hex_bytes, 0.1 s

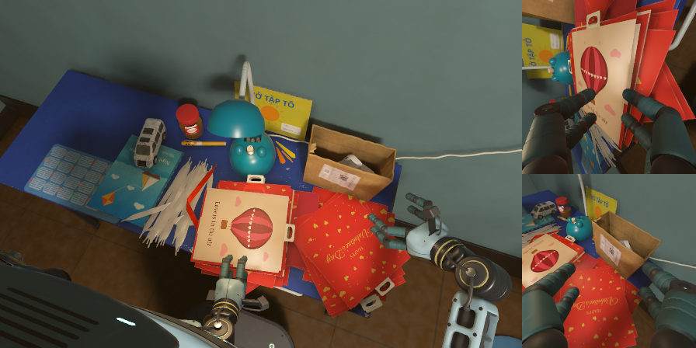R 271 752 261, -38 57 72, 88 0 47, 84, tips 19 -50 131, 19 50 131, -19 50 131, -19 -50 131. L -89 908 177, 9 64 77, -3 77 -64, 33, tips 19 25 131, 19 -25 131, -19 -25 131, -19 25 131. Camera 987, -3 90 44, 100 3 0

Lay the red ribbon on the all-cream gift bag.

8008008008008008003EB80080080080080080080080080080080080078878D83B797878761B49800800800800800800800800800800800800
